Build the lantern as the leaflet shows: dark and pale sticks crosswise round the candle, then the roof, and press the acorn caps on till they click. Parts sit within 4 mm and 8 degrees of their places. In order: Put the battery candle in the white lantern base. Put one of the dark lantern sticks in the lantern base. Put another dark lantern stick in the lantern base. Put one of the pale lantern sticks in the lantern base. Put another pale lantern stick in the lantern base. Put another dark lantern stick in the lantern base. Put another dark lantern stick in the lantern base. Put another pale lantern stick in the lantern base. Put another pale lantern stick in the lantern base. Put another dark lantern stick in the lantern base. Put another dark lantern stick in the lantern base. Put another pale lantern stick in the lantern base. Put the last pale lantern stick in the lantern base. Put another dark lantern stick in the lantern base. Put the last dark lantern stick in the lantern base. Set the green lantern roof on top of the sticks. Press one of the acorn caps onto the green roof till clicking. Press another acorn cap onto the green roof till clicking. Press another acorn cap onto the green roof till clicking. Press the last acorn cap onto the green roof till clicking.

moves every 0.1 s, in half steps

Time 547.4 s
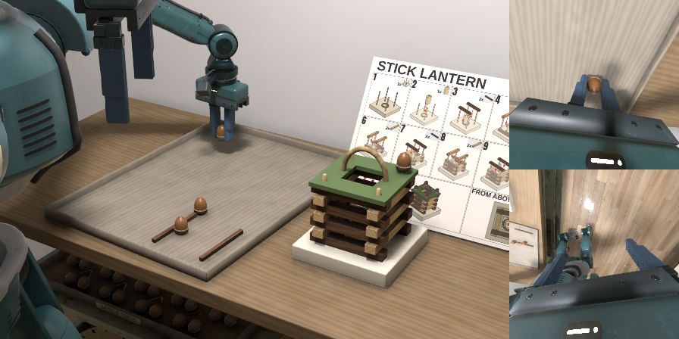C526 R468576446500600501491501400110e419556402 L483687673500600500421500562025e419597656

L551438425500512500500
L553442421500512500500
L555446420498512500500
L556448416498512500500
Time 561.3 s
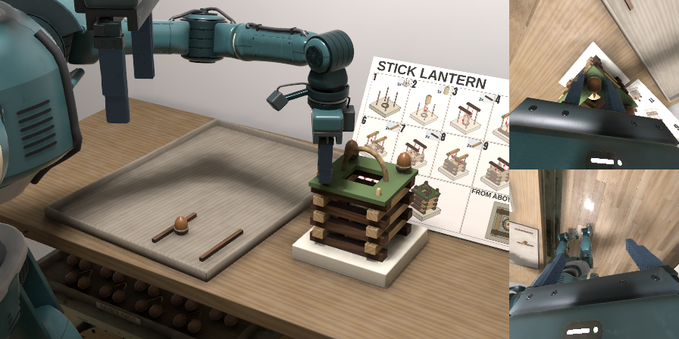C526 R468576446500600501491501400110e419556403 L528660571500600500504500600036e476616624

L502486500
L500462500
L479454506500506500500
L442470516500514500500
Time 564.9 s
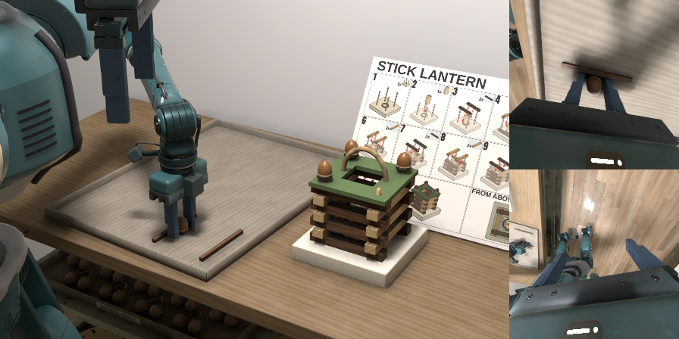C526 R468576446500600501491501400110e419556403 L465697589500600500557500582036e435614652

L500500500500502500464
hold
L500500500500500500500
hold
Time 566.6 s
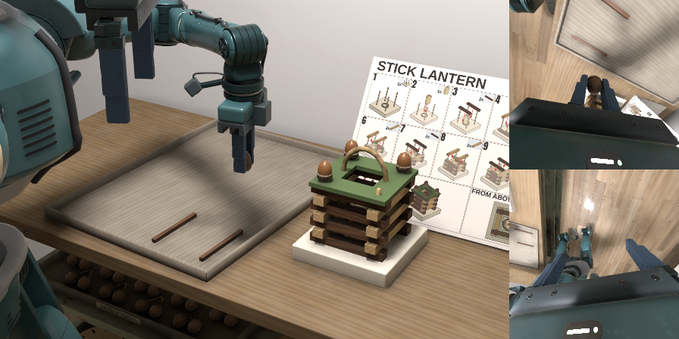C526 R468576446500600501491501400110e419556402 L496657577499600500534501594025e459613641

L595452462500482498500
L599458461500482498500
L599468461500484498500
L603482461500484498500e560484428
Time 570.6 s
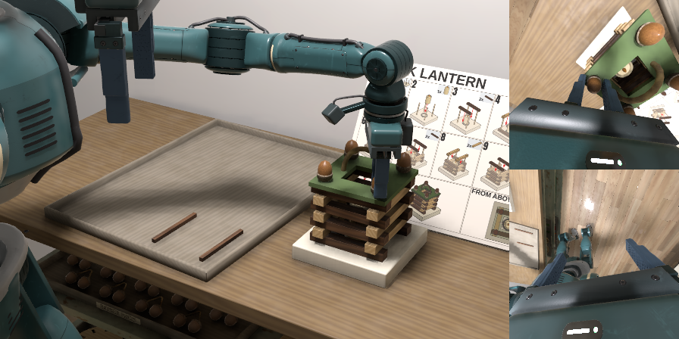C526 R468576446500600501491501400110e419556402 L549660557500600500504500600035e488613600

hold
hold
L500486500
L500460500
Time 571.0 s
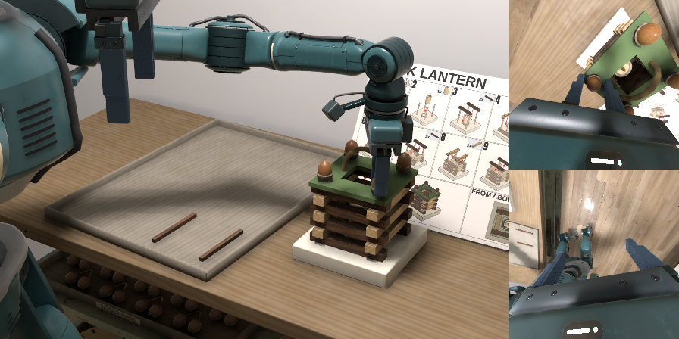C526 R468576446500600501491501400110e419556402 L549659557500600500504500600036e488612600

L500432500500500500540
L498412502500500500540
L478418514500500500540e497458524
L450442533500500500540e481470562
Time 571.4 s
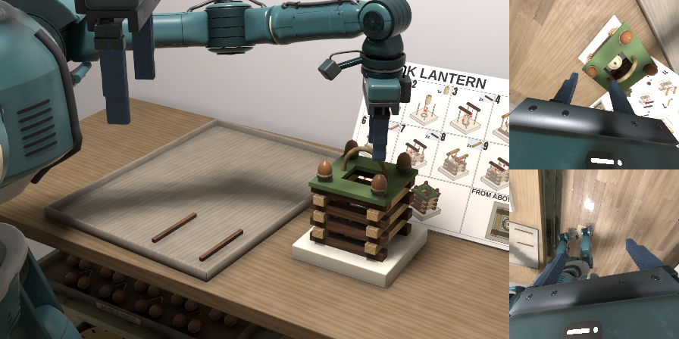C526 R468576446500600501491501400110e419556402 L546641559501600500504500600062e488605602

L426470550500500500533e468480587
L415484557e455478598
L413492557e447484593
L411496554
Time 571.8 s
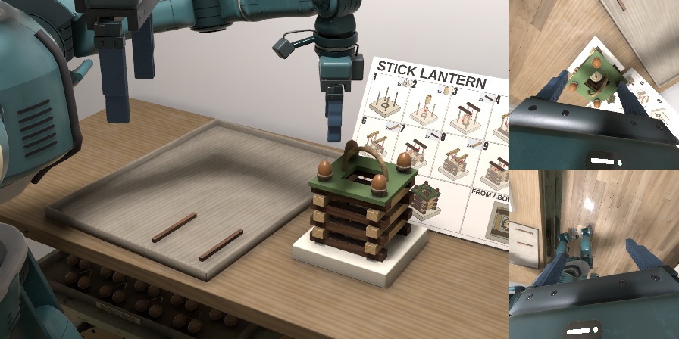C526 R468576446500600501491501400110e419556403 L529637571501600500504500600090e479600622

L413498555
L411496556
L413494557
L413494557
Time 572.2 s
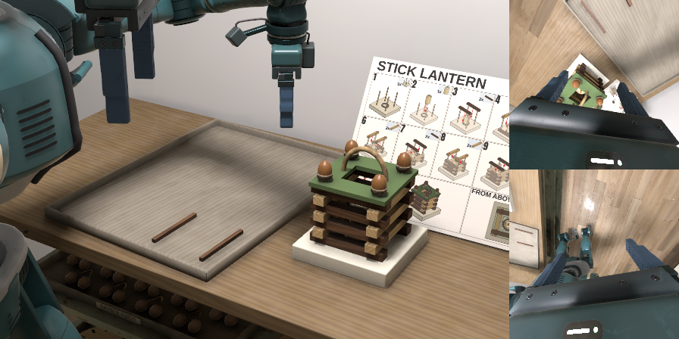C526 R468576446500600501491501400110e419556402 L512636581501600500504500600090e465601637

L420496549
L435498539
L459498526
L483500512
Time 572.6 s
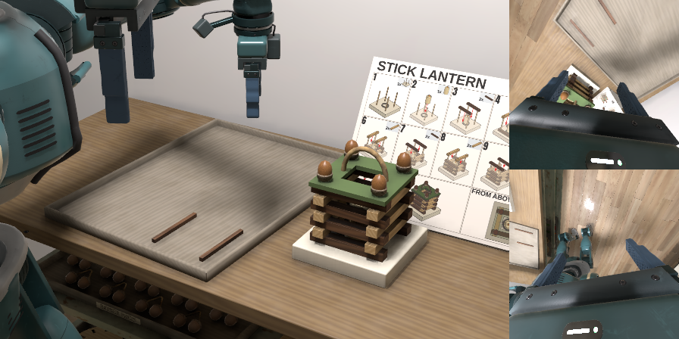C526 R468576446500600501491501400110e419556402 L498635590501600500504500600090e453601646

hold
hold
hold
hold
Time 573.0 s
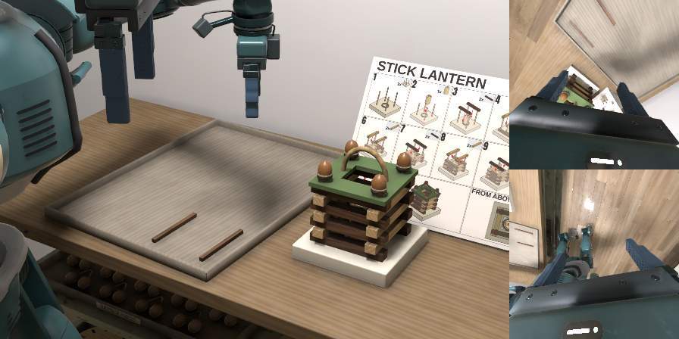C526 R468576446500600501491501400110e419556402 L498636590500600500504500600090e452601647

hold
L500500500
hold
hold
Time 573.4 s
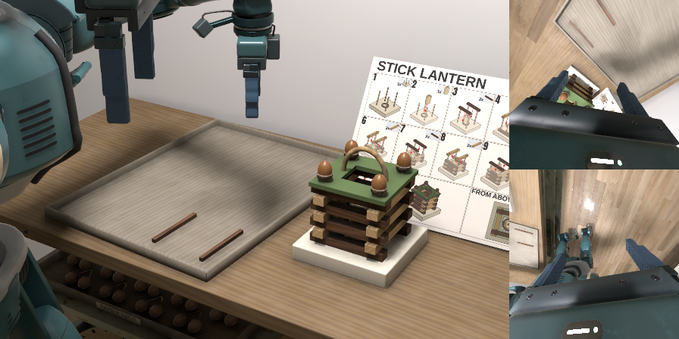C526 R468576446500600501491501400110e419556402 L498636590500600500504500600090e452601647

hold
hold
hold
hold
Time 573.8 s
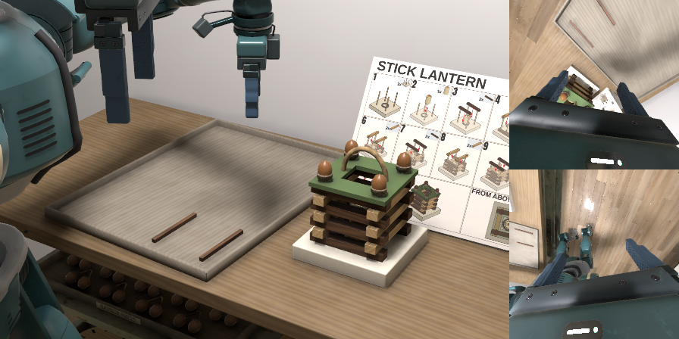C526 R468576446500600501491501400110e419556402 L498636590500600500504500600090e452601647

done
